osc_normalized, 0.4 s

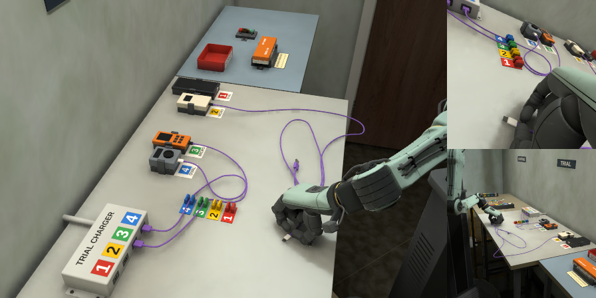R 82 288 849, 1 13 -99, 87 48 7, 0, tips 23 44 126, 25 70 128, 8 52 84, -13 48 75. Base. Camera -536 576 1620, 77 -16 -62, -20 -98 1

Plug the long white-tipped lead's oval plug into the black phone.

[0.000, 0.000, 0.000, 0.000, 0.000, 0.000, 1.00, 0.003, 0.036, -0.001, 0.001, -0.031, -0.002, 0.000, 0.004, 0.004, 0.000, 0.000, 0.000, 0.000, 0.000, 0.000]
